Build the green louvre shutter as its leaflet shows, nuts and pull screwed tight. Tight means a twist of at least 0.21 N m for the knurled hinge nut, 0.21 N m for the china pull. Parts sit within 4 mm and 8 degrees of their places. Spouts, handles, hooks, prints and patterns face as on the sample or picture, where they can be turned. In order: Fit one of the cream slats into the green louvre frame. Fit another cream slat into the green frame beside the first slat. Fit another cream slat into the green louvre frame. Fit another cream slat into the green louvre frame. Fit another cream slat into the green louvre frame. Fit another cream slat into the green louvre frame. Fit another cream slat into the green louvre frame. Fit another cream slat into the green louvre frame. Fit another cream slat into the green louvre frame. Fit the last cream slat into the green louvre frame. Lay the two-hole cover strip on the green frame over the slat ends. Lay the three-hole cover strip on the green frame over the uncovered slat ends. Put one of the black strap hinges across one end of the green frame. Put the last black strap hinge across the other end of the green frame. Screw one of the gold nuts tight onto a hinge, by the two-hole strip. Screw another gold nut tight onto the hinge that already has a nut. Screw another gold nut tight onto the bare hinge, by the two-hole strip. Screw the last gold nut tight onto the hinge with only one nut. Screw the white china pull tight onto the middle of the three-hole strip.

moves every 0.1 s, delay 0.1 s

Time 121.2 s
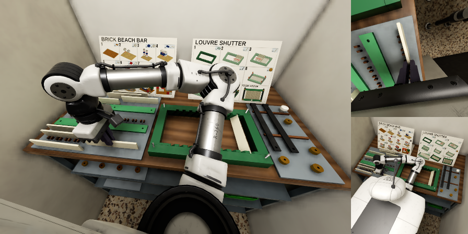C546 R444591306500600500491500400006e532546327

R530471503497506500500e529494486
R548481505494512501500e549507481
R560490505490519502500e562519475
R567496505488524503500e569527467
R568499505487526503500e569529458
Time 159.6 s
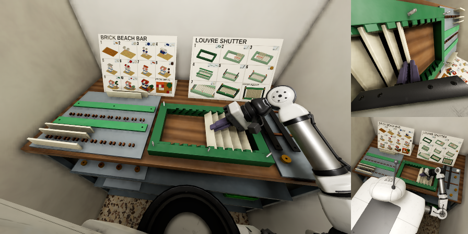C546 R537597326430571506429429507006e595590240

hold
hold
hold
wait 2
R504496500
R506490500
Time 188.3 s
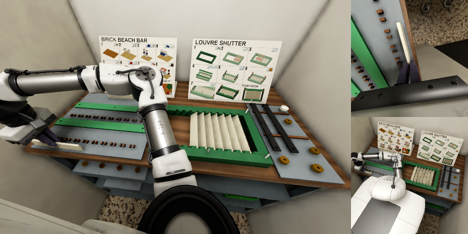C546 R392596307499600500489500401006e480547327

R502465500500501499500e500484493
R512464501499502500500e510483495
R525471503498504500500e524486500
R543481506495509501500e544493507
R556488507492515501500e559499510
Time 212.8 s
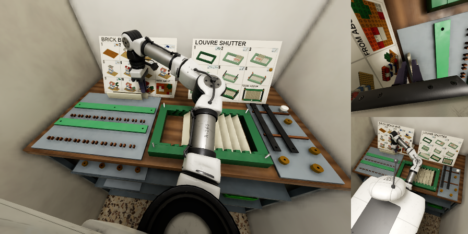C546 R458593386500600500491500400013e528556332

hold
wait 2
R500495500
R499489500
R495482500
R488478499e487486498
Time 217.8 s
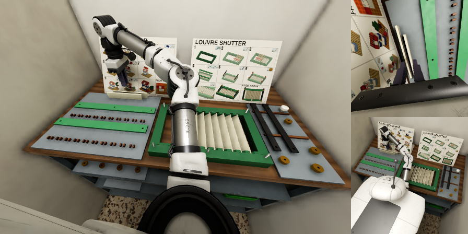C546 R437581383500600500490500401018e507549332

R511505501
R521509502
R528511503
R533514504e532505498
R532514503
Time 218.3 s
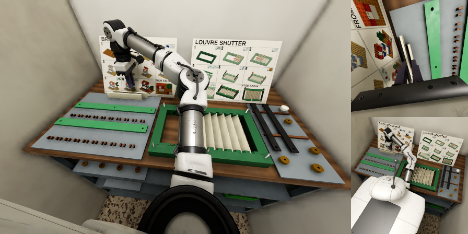C546 R447586385500600500490500401013e517552332

R529514502
R525514502500499500500
R517514502
R508511501
R502507500
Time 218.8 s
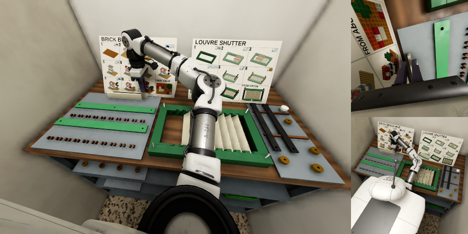C546 R458592386500600500491500400013e527556331

hold
hold
hold
R499503500
R499507499
R499511499
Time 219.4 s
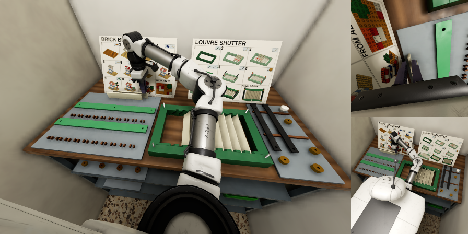C546 R458594386500600500491500400013e528557332

R500510500500501500500e502501500
R500506500
hold
hold
hold
R500500500500500500487
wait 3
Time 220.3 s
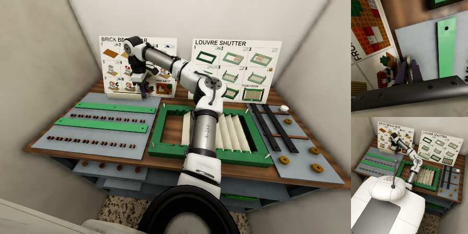C546 R458597385500600500490500401013e528557332

hold
hold
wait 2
R504500500
R508500499
R512500499
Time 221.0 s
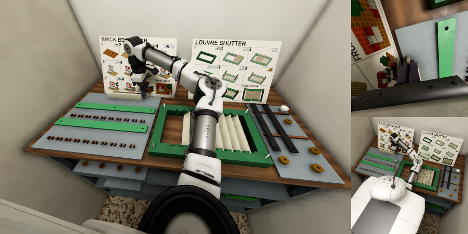C546 R458597385500600500490500401006e529557332

R512500499
R511500499
R510500499500500500510
R506500499500500500507
hold
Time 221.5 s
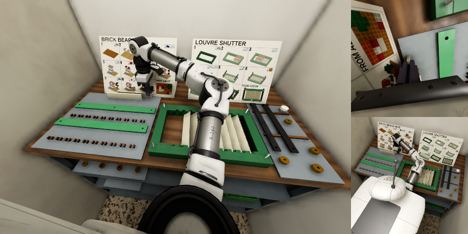C546 R464597385500600500490500401006e534558330

hold
hold
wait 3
R494500501
R487499501
R483499502
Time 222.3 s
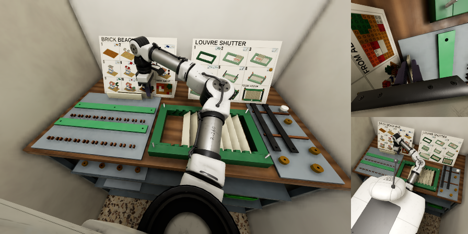C546 R463597385500600500490500401013e534558330

R485499502
R491499501
hold
hold
R500500500
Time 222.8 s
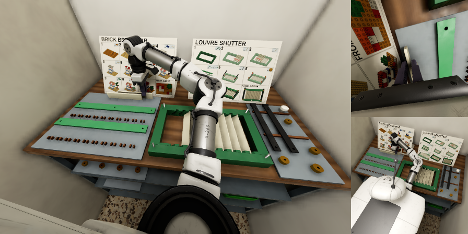C546 R458597385500600500490500401013e528558332

hold
R500500500500500500487
hold
hold
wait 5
R500494500
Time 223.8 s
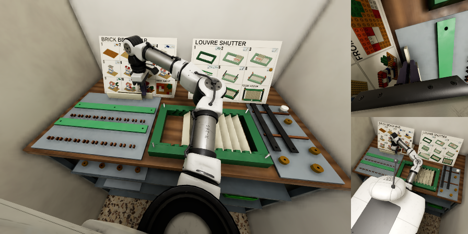C546 R458597386500600500490500401006e528558332

R500487500e497489498
R500474500
R501466498
R506465491499502500500
R513470482497506501500
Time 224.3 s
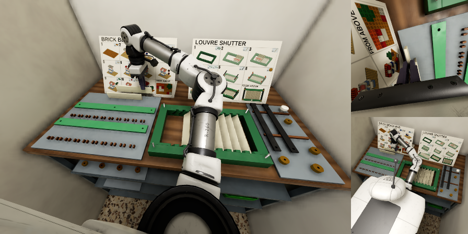C546 R459584384500600500489500401006e527551330

R524479470493515502500e526490489
R531487460489522503500e538495485
R534494454486527504500e546501482
R533497453485529505500e550506478
R533499454486530507500e553508473
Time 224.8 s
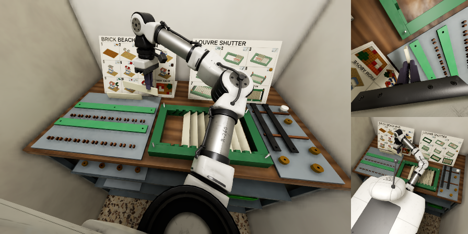C546 R471578367493599486459484410006e541549324

R532499454487530509500e555510467
R532499455487530510500e557513460
R532499455488530511500e556516454
R531499457490530512500e555519446
R531499457491530513500e553522438
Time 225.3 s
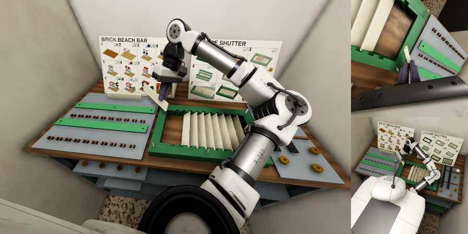C546 R489577343465590476423457452006e574556301

R531499458493529514500e549526430
R532500459494529515500e543529422
R532503460496529515500e536534414
R531508462497529515500e526538410
R528516467498523512500
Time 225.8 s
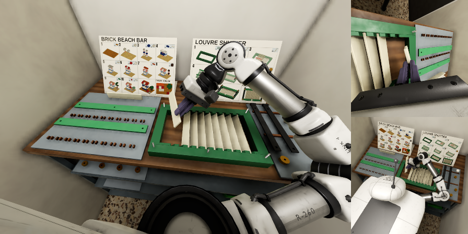C546 R504578325438578492422437493006e592567270

R522523473499516508500
R513522484500508504500
R506517492
R502509498
R501504500
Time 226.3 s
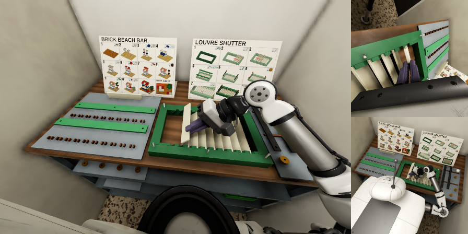C546 R512587315430571504430430509006e596584242

hold
R500500500
hold
Re500490495
Re500476488
Re499466482
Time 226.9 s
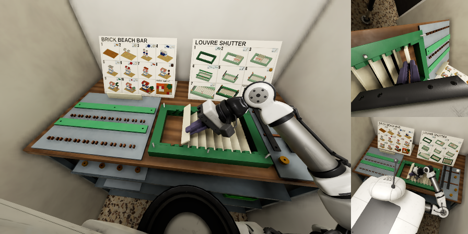C546 R512588315430571504429430509006e596584242

Re497462481
Re495462483
Re493461485
Re491461486
hold
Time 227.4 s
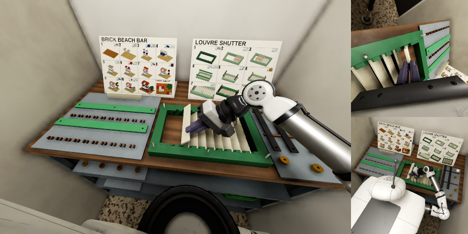C546 R512588315430571504429430509006e594565234

Re497489496
R501500500
hold
hold
R500504500e502507501
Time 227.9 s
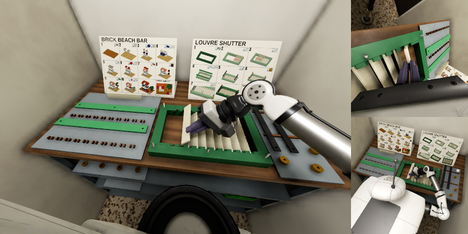C546 R512588315430571504429430509006e592558231

R499507500e503512503
R499509501e504515504
R500509502e504515504
R500507503
R500504503
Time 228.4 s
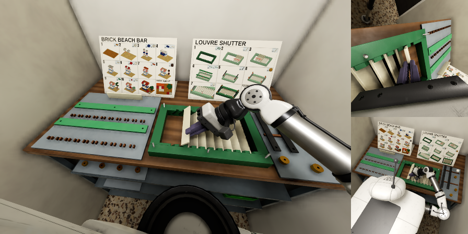C546 R512591316430571504430430509006e594564233

R500504502
R499506501501499500500
R497508501502499500500
R494509501
R491510501501501500500
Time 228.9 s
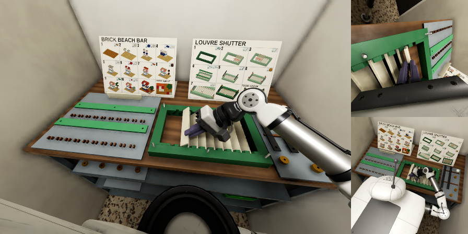C546 R510594316429571505430429507006e594566234

R488512501
R488512501501501500500
R490509501
R494505500
hold
